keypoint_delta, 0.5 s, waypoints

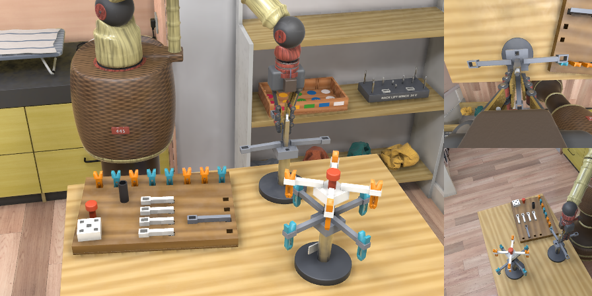R 171 859 1465, -1 100 -1, -98 -1 -19, 11. Camera 1059, 0 54 84, 100 0 0

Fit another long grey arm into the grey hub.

R499515497497500498506500500
